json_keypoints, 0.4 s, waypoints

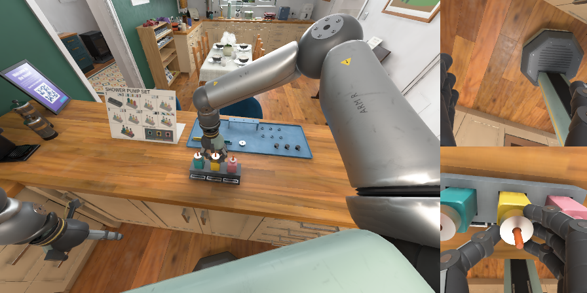R 533 -80 1061, -1 -6 -100, -17 -98 6, 29, tips 0 -21 143, 23 19 145, 0 26 146, -23 18 145. L 299 362 1038, 0 0 -100, 0 -100 0, 126, tips 0 76 145, 23 -74 147, 0 -74 147, -23 -74 147. Base. Camera 132 -15 1590, 65 -15 -75, -22 -98 0
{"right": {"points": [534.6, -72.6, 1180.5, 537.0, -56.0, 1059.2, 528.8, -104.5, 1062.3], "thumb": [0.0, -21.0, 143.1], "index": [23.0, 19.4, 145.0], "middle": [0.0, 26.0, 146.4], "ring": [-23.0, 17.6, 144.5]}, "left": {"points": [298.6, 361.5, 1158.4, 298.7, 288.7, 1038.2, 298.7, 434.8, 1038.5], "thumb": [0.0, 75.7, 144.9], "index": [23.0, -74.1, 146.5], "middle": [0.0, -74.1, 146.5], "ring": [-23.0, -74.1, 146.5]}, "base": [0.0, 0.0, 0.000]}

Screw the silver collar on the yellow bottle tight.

{"right": {"points": [542.0, -76.8, 1181.0, 548.6, -70.7, 1060.1, 522.4, -92.7, 1062.4], "thumb": [0.0, -15.3, 142.4], "index": [23.0, 16.5, 145.1], "middle": [0.0, 13.5, 143.5], "ring": [-23.0, 16.6, 145.4]}, "left": {"points": [299.0, 361.1, 1158.8, 298.9, 288.2, 1038.8, 298.9, 434.3, 1038.9]}, "base": [0.0, 0.1, 0.000]}
